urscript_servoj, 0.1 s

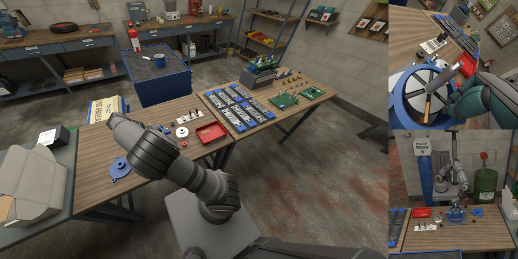R joints -60 36 -37 90 -12 77 123, 450 132 102, 3 1 -100, -6 -100 -1, 0, tips 13 31 105, 14 45 106, 6 37 55. Torso joints 513. Base. Camera 8 126 659, 56 -28 -78, -45 -89 0
servoj([-1.0427, 0.6236, -0.6459, 1.5782, -0.2068, 1.3483, 2.1527])
rq_move(255)
set_thumb([0.013, 0.031, 0.105])
set_index([0.014, 0.045, 0.106])
set_middle([0.006, 0.037, 0.055])
set_torso([0.513])
set_base([0.000, 0.000, 0.0000])

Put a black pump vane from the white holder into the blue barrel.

servoj([-1.0426, 0.6298, -0.6429, 1.5803, -0.2039, 1.3410, 2.1574])
set_thumb([0.013, 0.030, 0.105])
set_middle([0.006, 0.037, 0.056])
